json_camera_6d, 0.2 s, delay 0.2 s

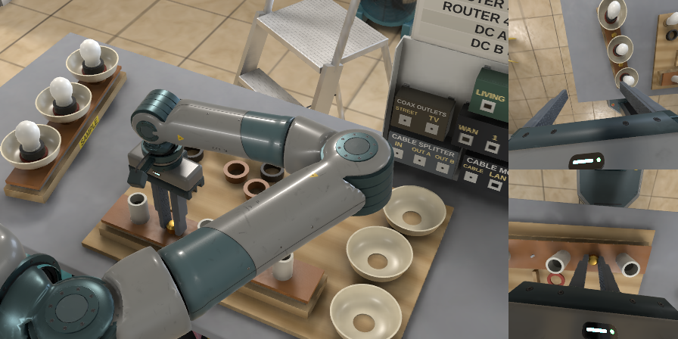R -151 101 1311, 1 72 70, -85 -36 39, 24. L -586 -318 1355, 1 72 70, 90 29 -31, 128. Base. Camera 1917, -1 -72 -70
{"right": {"position": [-0.151, 0.101, 1.311], "rotation": [-0.529, 0.595, -0.605, -0.849, -0.361, 0.386], "gripper": 0.024}, "left": {"position": [-0.586, -0.318, 1.355], "rotation": [0.425, -0.632, 0.648, 0.905, 0.291, -0.310], "gripper": 0.128}, "base": [0.000, 0.000, 0.000]}

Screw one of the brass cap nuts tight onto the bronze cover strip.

{"right": {"position": [-0.151, 0.101, 1.310], "rotation": [-1.000, 0.019, -0.008, -0.019, -0.693, 0.721], "gripper": 0.013}, "left": {"position": [-0.586, -0.318, 1.355], "rotation": [0.425, -0.632, 0.648, 0.905, 0.292, -0.310], "gripper": 0.128}, "base": [0.000, 0.000, 0.000]}
